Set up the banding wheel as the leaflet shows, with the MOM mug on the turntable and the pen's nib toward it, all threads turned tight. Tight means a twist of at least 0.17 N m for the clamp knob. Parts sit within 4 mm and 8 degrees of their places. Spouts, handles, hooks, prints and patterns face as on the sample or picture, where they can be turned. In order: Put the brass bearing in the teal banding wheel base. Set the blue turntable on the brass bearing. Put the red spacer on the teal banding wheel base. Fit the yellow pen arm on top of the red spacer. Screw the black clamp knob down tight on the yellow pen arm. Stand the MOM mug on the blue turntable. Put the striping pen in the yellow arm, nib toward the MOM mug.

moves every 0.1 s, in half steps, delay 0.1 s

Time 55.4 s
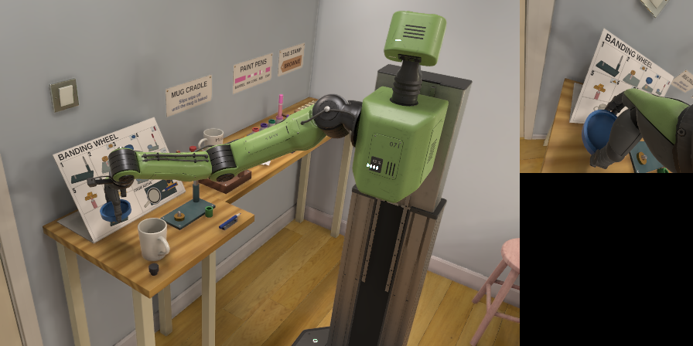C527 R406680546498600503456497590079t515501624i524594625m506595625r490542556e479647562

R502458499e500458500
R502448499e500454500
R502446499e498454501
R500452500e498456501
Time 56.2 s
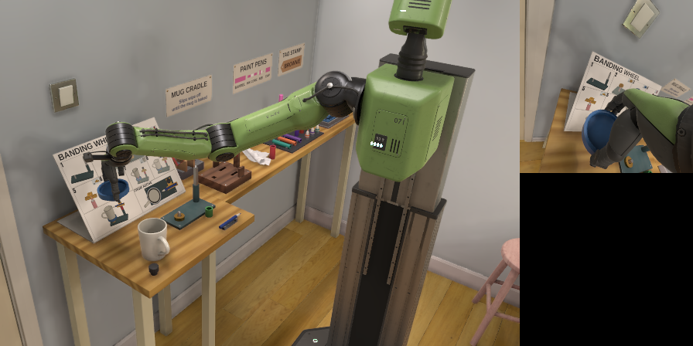C527 R405662546498600503456497590079t515501624i524594625m506595625r490542556e479630562

R502458499e500458500
R500458500e500458500
R500458500e500458500
R500458500e500458500
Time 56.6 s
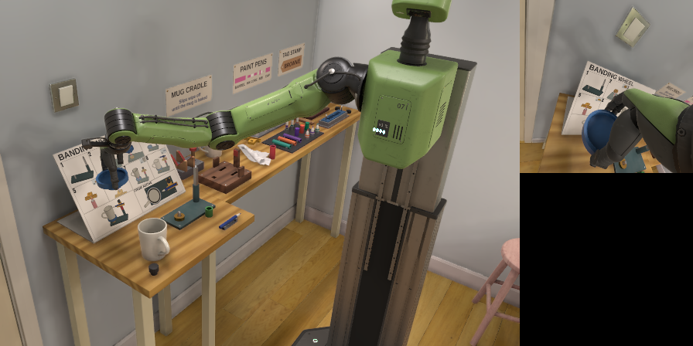C527 R405653546498600503456497590079t515501624i524594625m506595625r490542556e479621562

R502458499e500460500
R502462499e500462500
R500472500e502466499
R500486500e502478499
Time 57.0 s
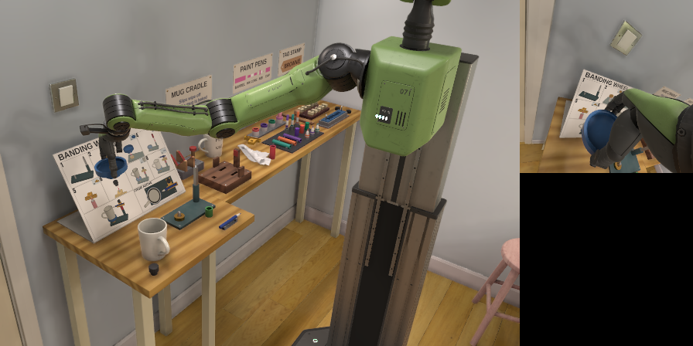C527 R405644546498600503456497590079t515501624i524594625m506595625r490542556e479613562

hold
hold
hold
hold
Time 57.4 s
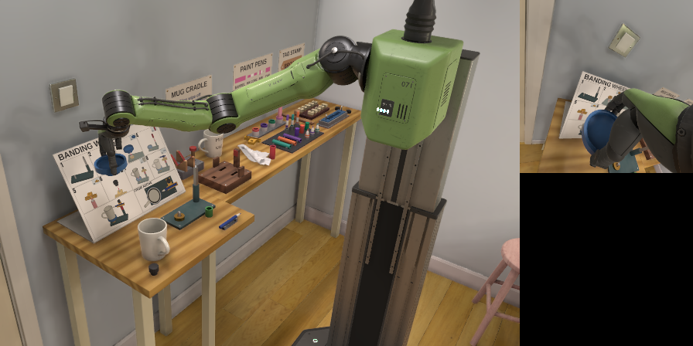C527 R405643546499600503456497590079t515501624i524594625m506595625r490542556e479610561

hold
B500500496
B500500486
B500500473
R499500504 B500500460
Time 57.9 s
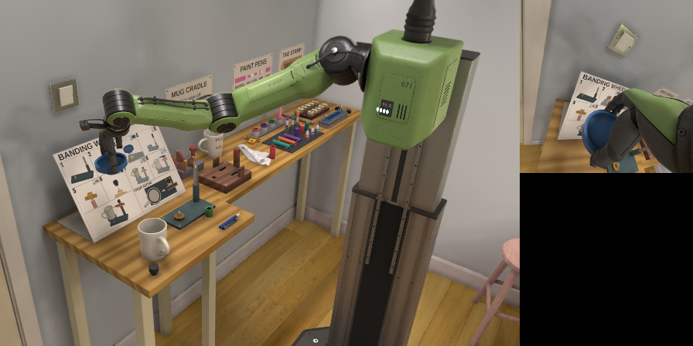C527 R405643549498600503458497591079t515501624i524594625m506595625r490542556e479610563

R500500506 B500500449
B500500440
R501498502500500500500 B500500432
Rt500524499i498485500m501489500r500501500 B499500427
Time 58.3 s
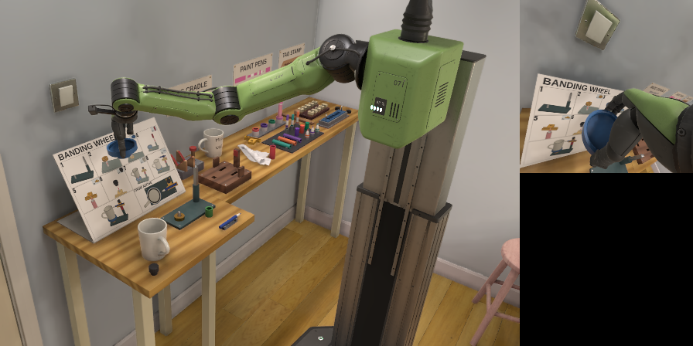C527 R407643577499600503471497596079t515501624i524594625m506595625r490542556e482610580

B499500423
R503498501 B499500421
B500500422
B500500425
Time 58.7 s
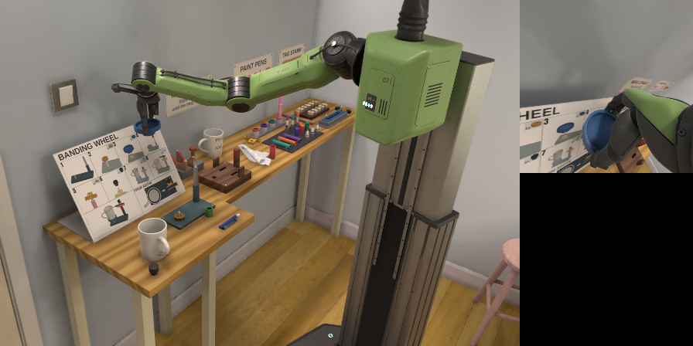C527 R418643620500600503493497600079t514501624i524594625m506595625r490543556e492610606

B499500430
Rt502525500i498486501 B499500437
R501498497 B499500446
B499500456
